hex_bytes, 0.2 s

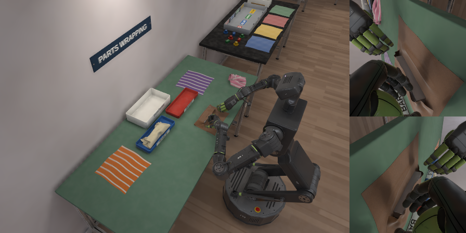R 338 1360 1367, -64 65 40, -49 6 -87, 35, tips 15 22 124, 21 72 125, 4 72 125, -13 73 122, -27 74 109. L 227 1356 1197, -64 66 39, -57 -6 -82, 35, tips 15 -22 124, 21 -72 125, 4 -72 126, -12 -72 121, -28 -75 109. Base. Camera 1407, -1 73 69, 100 1 0

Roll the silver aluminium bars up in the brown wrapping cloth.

86880D7987E699581CA1180080080080080080080080080080080080080080080085E7F979582598C7DCA15800800800800800800800800800800800800800800800800800800
